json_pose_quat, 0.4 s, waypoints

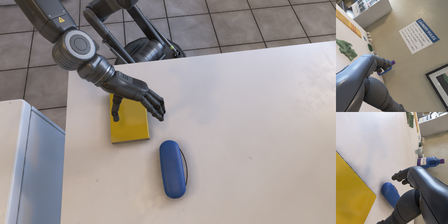R 446 -541 99, 37 -35 -86, 70 71 0, 96, tips 15 -11 122, 21 102 125, 4 108 124, -13 107 122, -27 101 104. L 464 -63 416, 50 -85 16, -87 -50 5, 96, tips 15 12 123, 21 -106 124, 4 -106 125, -13 -107 122, -28 -104 102. Camera 650 -682 639, -25 33 -91, 80 60 0
{"right": {"position": [0.446, -0.541, 0.099], "rotation": [0.245, 0.366, 0.892, -0.098], "gripper": 0.096, "thumb": [0.015, -0.011, 0.122], "index": [0.021, 0.102, 0.125], "middle": [0.004, 0.108, 0.124], "ring": [-0.013, 0.107, 0.122], "little": [-0.027, 0.101, 0.104]}, "left": {"position": [0.464, -0.063, 0.416], "rotation": [0.393, 0.571, -0.309, 0.651], "gripper": 0.096, "thumb": [0.015, 0.012, 0.123], "index": [0.021, -0.106, 0.124], "middle": [0.004, -0.106, 0.125], "ring": [-0.013, -0.107, 0.122], "little": [-0.028, -0.104, 0.102]}}

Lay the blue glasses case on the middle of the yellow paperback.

{"right": {"position": [0.587, -0.568, 0.085], "rotation": [0.245, 0.364, 0.891, -0.114], "thumb": [0.015, -0.012, 0.123], "index": [0.021, 0.106, 0.124], "middle": [0.004, 0.106, 0.126], "little": [-0.028, 0.104, 0.102]}, "left": {"position": [0.466, -0.064, 0.416], "rotation": [0.394, 0.571, -0.310, 0.651]}}
